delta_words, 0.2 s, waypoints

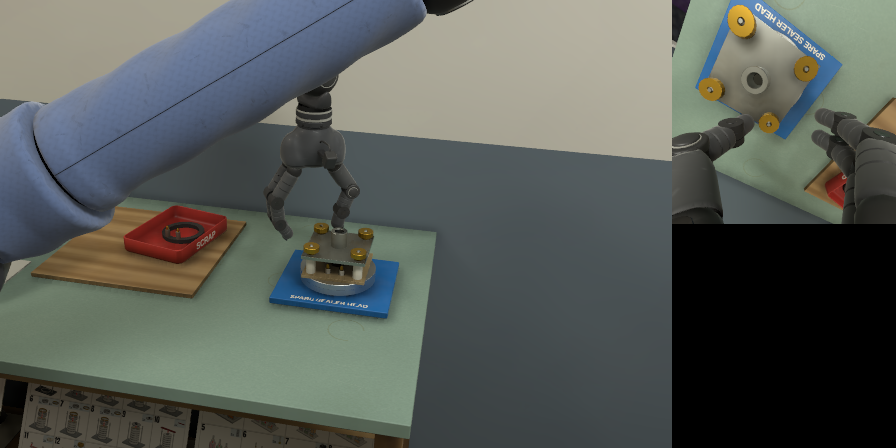R -25 513 1088, 0 100 0, -95 0 -33, 74, tips 0 -49 176, 15 48 178, -15 48 178. Base. Camera 620, 2 43 90, 100 -4 0

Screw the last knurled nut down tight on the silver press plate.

R right 10 up 1 away 5 ccw 2 close 13t500507491i500491488m500491488 B500500500
